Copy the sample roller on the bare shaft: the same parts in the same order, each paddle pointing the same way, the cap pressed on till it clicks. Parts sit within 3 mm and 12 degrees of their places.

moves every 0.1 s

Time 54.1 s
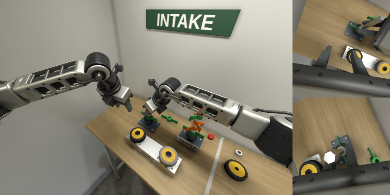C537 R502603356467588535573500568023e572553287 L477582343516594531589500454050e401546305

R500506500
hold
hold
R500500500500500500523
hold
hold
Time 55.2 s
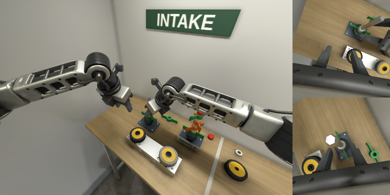C537 R506598352469587537577500564046e579552285 L477582343516594531589500454050e401546305

R525464473499510500540
R527462472499511500540
R528463472499512500540
R530463471499513499535
R532466470499514499500
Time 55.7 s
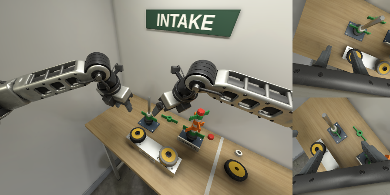C537 R521578337478588543589500546110e595543279 L477582343516594531589500454050e401546305

R534468470500514500500
R536471471500515500500
R539475470499516500500
R542478470499517500500
R544481470499518500500
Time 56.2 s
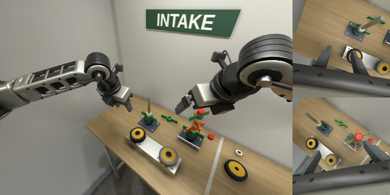C537 R541563321491587548598500519110e610535267 L477582343516594531589500454050e401546305

R544483470498518500500e524486470 Le500501500
R543483471498519500500
R540482473497519500500
R537481474496519500500
R534480473496519500500e512479472
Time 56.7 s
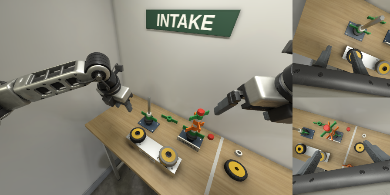C537 R563553305507589545599501484110e621529251 L477582343516594531589500454050e401546305

R533478473495518500500e511473469
R533477471495518501500e510477466
R534479468495519502500e509482462
R536483465496518502500e509492459
R537487462497516502500e508502457
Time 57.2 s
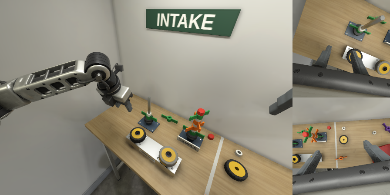C537 R580543291518592535589500454110e626519231 L477582343516594531589500454050e401546305

R538493461498514501500
R539498460498512500500
R539502460499511500500
R539505461499510500500
R539508461500509499500
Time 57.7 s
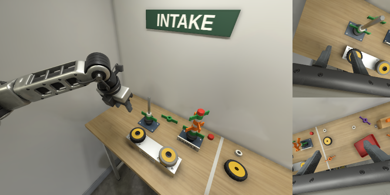C537 R603541267524593527574501433110e628528204 L477582343516594531589500454050e401546305

R538511462500508499500
R537514462500508499500
R537516463501508498500e471514442
R536519464501508498500e463504441
R536521464501508498500e459498448
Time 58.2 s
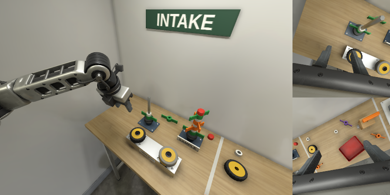C537 R624550247529593524563501422110e614536172 L477582343516594531589500454050e401546305

R535524465501508498500e459499456
R534528467501508498500e464503468
R531533471501509498500e471508478
R529538475501510498500e476511483
R525543478501510498500
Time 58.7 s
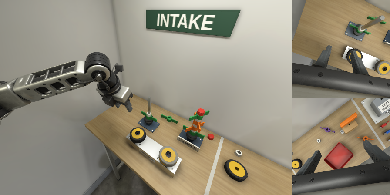C537 R642566230536591520550500413110e596539156 L477582343516594531589500454050e401546305

R521547481501510498500
R518548482501510498500
R517549483501510498500e490511496
R517548480501510498500e491513497
R517546477501510498500e493508498
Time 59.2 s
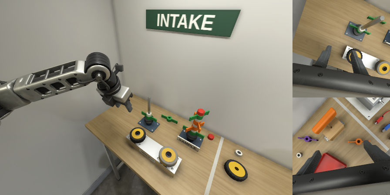C537 R652592219542590514533500405110e588543152 L477582343516594531589500454050e401546305

R517542474500509499500e497494497
R517539473500508499500e504482500
R515532476501506499500e507480502
R510522483501504499500e507485503
R505513491500503499500e507489503
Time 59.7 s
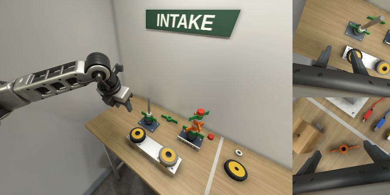C537 R661611206545589509520500402110e590536152 L477582343516594531589500454050e401546305

R502505497e504494502
Re501501501
hold
hold
R500508500
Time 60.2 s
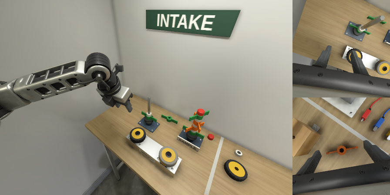C537 R661612205546588509519500402110e591535152 L477582343516594531589500454050e401546305

R500516501500501500500
R500518502500502500500
R500516502
R499511500
R500505500500500500460
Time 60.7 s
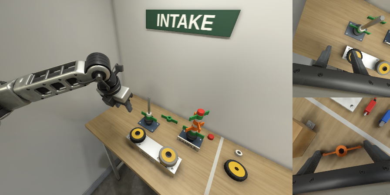C537 R661620206546588508517500401110e593539154 L477582343516594531589500454050e401546305

R500502500500500500460
R500502500500500500460
R500502500500500500490
R500502500500500501490
R500502500500500501490
hold
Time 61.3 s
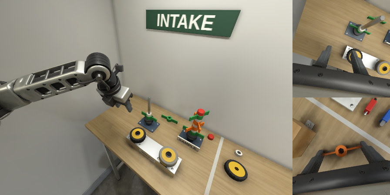C537 R661621206546588508517500401093e593539154 L477582343516594531589500454050e401546305

hold
hold
R496491507500499499500
R491481515501498498500
R485475527501496497500
R480474539500493497500
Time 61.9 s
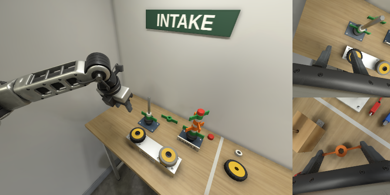C537 R657614212548587510520501402093e592538153 L477582343516594531589500454050e401546306

R479478547500492498500e512503507
R479483549500491499500
R480486551500490500500
R479489552500489501500
R478492552500488502500
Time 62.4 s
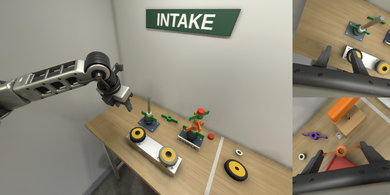C537 R646604239547586518537500407093e603538161 L477582343516594531589500454050e401546306

R477494552500488502500
R475496551499488502500
R472497550499488502500
R470496549499488502500
R468495547499487502500
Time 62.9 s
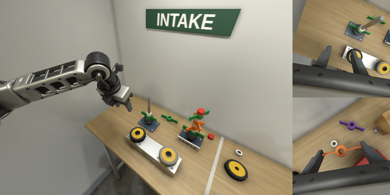C537 R631602266539588527557500418093e620536182 L477582343516594531589500454050e401546306

R466495545500487502500
R464494543500488501500
R461491540499488501500
R459489538499487501500e509489551 Le500499500
R458486535500487501500
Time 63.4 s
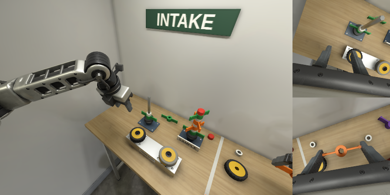C537 R610598289530590533575500434093e629533209 L477582343516594531589500454050e401546306

R457484533500488500500
R454484529500488500500
R453482527500487501500
R453480525501487501500e490486544
R452478523501487500500e487484544
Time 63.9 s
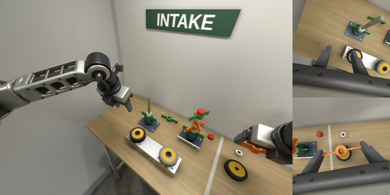C537 R588589304522590539587500451093e626526235 L477582343516594531589500454050e401546305

R451478521501487500500e484483542
R451479519500487500500
R451479518501487500500
R450479517501486500500
R450480518501486500500e474485534
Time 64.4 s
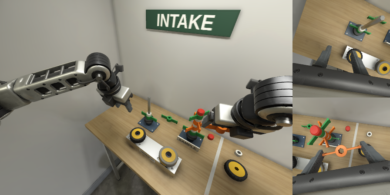C537 R558577315511589544597500476093e616518257 L477582343516594531589500454050e401546305

R449482519501486500500e471486533
R449486522500485501500e469490531
R450489525500485501500
R452493528501485500500
R453498531501485500500
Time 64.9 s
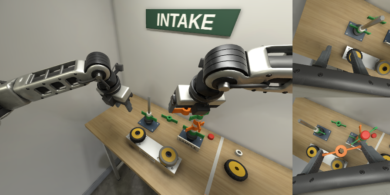C537 R531569328499589546600500504093e598513274 L477582343516594531589500454050e401546306

R455502534501485501500
R457504536501485501500
R459505536501486500500
R462506533501487500500
R470505526501489500500
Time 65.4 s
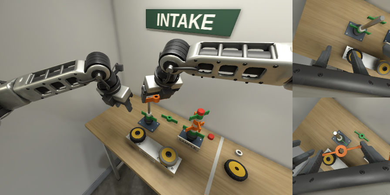C537 R507571346486589544595500530093e578519286 L477582343516594531589500454050e401546306

R481504518501493501500
R491502510501497501500
hold
hold
hold
R501501500
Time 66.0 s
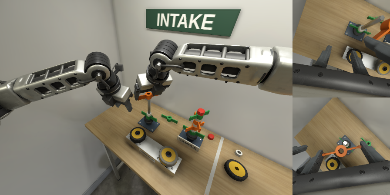C537 R502572351482588544593500537093e572521289 L477582343516594531589500454050e401546306

hold
R501501500
hold
hold
hold
R501501509499500499500
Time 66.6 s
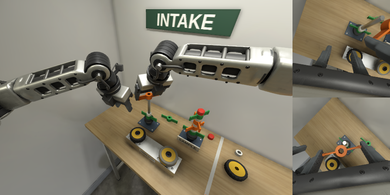C537 R502572351483588544593500537093e573521289 L477582343516594531589500454050e401546306

R503502517
R502504514
R501506507
R500507502
R500506501
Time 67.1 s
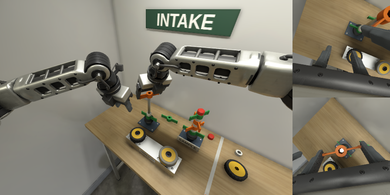C537 R503575356483589543593500537093e570523290 L477582343516594531589500454050e401546306

R500506500500499500500
R500509500
R500517500e499504501
R500526500
R500533500
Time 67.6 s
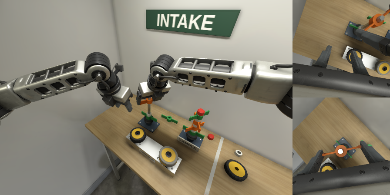C537 R503585356483589543593500537093e570526290 L477582343516594531589500454050e401546306

R500537500
R500534500
R500529500
R500520500
R500512500
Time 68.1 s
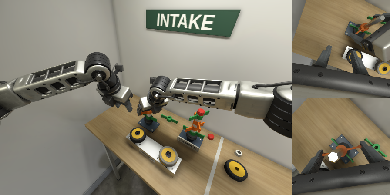C537 R502600356483589543593500537093e568535290 L477582343516594531589500454050e401546305

R500505500
hold
hold
R501503500499500500516
R501502500
hold
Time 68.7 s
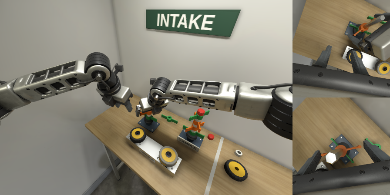C537 R503601356483589542593500537109e568536290 L477582343516594531589500454050e401546305

hold
R502498493500503500500
R506496481500507500500
R513493469499511499500
R521490460498515499500
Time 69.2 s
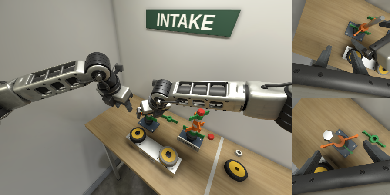C537 R506599349487589544596500528109e573533289 L477582343516594531589500454050e401546305

R527491456498518500500
R530494455498519500500
R533496456497519500460
R536499458497519500460e525491487
R540502461497519500460
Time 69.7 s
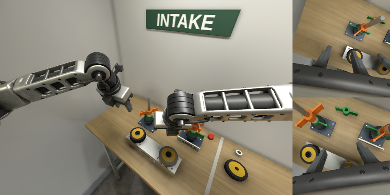C537 R522596325502591542600501494069e589527283 L477582343516594531589500454050e401546305

R543505464497520500476
R547506469497520500500
R550508474497519500500
R553510480497519500500e532502472
R554511486498519500500e530502470
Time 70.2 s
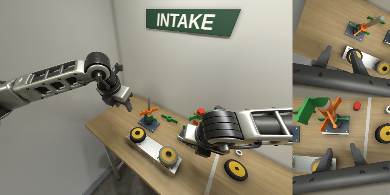C537 R548599310515592535591501459045e606528271 L477582343516594531589500454050e401546306

R554511494498519500500e527503470
R554513500498519501500
R553514505498519501500
R553515508498519501500
R552515510499519501500
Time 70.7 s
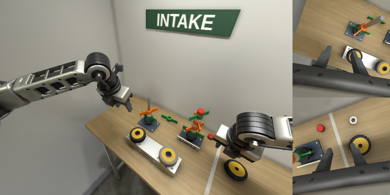C537 R578606310524594525571500429045e618531255 L477582343516594531589500454050e401546305

R550516511499518501500e507506488
R542514510499515501500e504504494
R531511508500511500500e501503497
R519507505500507500500
R508502502
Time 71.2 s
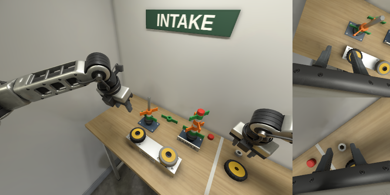C537 R597613315528594517551500414045e621534251 L477582343516594531589500454050e401546305

hold
hold
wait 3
R499499500
hold
R499500501
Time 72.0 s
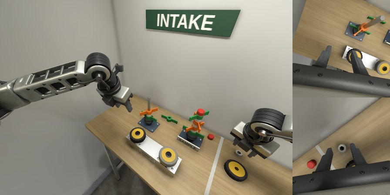C537 R598613315528594517551500414045e621534251 L477582343516594531589500454050e401546305

hold
R500500500
R500501500
R500508500
R500516500
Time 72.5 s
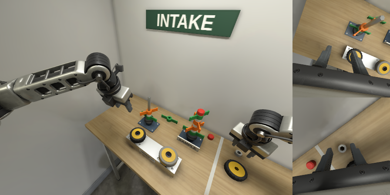C537 R597615315528594517551500414045e620535252 L477582343516594531589500454050e401546305

R501518500500501499500
R501516501
R500510500
R500505500500500500460
R500502500500500500460
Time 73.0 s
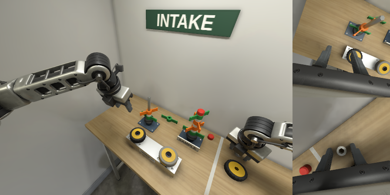C537 R598621316529594517550500413031e619538254 L477582343516594531589500454050e401546305

R500502500500500500460
R500501500500500500477
hold
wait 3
R494491499500495500500
R487480499500491500500
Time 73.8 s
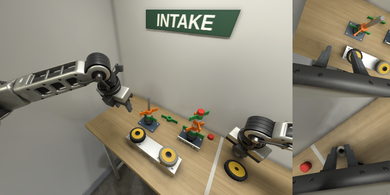C537 R596619315528594518554500416023e620538253 L477582343516594531589500454050e401546305

R479470499500487500500
R472466499500484500500e500482500 Le500501500
R468464500500482500500e498482503
R465465500500482500500e495482507
R465466500500482500500
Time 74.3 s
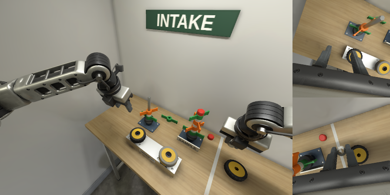C537 R580601315522594527577500437023e619529254 L477583343516594531589500454050e401547305

R465466501500482500500
R464467501499483500500
R463467502499483500500
R462469504500482501500
R462471506500482501500
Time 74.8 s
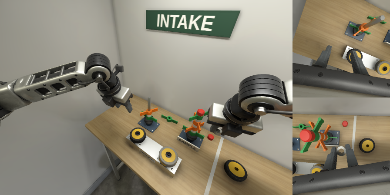C537 R559583316511594532594500466023e614521260 L477583343516594531589500454050e401547305

R462474509500482500500e482484517
R461476513500482500500e479485519
R461480516500482500500e479490520
R462485519500482501500e477494521
R463491523500482501500
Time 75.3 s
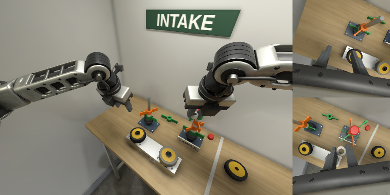C537 R538572324500594533600500500023e603514270 L477582343516594531589500454050e401546306

R464495527500483500500
R464498530501483500500
R465500531501482500500
R466502531501482501500
R466504532500482501500
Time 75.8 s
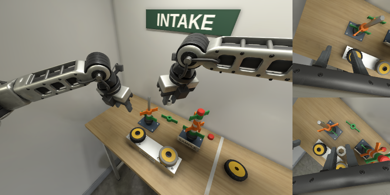C537 R521571339490594532596500529023e587517282 L477582343516594531589500454050e401546306

R468504531501483500500
R470504529501484500500
R477504523501487500500
R484503516501491500500
R493501509
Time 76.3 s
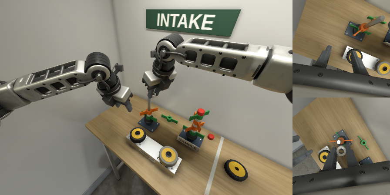C537 R506573352482594528584500554023e571522289 L477582343516594531589500454050e401546305

hold
R501500500
hold
hold
R500500500
R497501503
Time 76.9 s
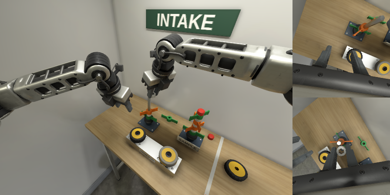C537 R506573353482594529584500554023e570522289 L477582343516594531589500454050e401546306

R491501509499500500500
R489503510
R493506506
R498507502
R500507500
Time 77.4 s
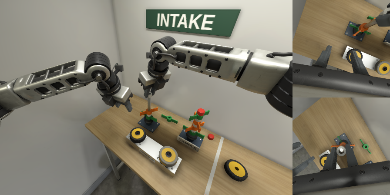C537 R502575356482594528584500554023e564524291 L477582343516594531589500454050e401546306

R500508500
R500510500
R500517500
R500527500
R500533500
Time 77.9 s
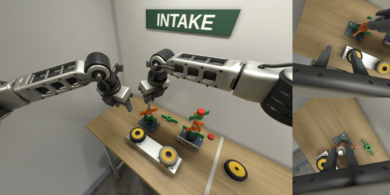C537 R502585356482594528584500554023e564528291 L477582343516594531589500454050e401546306

R500533500
R500527500
R500518500
R500509500
hold
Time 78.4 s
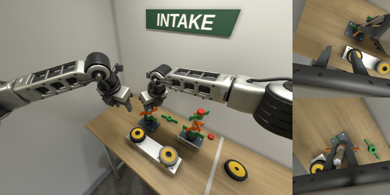C537 R502596356482594528584500554023e564535291 L477582343516594531589500454050e401546306

hold
R500500500500500500523
hold
hold
hold
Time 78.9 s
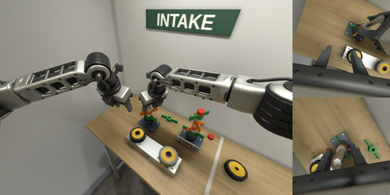C537 R502596356482594528584500554046e564535291 L477582343516594531589500454050e401546305

R501499499500501500500
R506498490500504500500
R512498479500507500500
R518497466500511500500
R523497457500515500500
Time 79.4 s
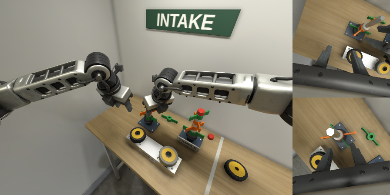C537 R508595345486594531591500542046e573531289 L477582343516594531589500454050e401546305

R526498453500517500500e535482487
R529499452499517500500 L501500499500501500500
R533500454499517500500 L509502492500504500500
R537502457499517500500 L520504484500508500500
R541505461498517500500 L530506476500513500500
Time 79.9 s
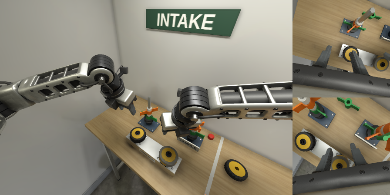C537 R526594320495594533599501512046e593524280 L483583338519594529585500447050e403547307

R545506466498517500500 L536507471500516500500
R549507473499517499500e534498472 L539508469500518500500
R553508479499516499500 L539508468500518500500
R554509485499516500500 L539509468500518500500e532507514
R555510489499516500500 L540509468500518500500
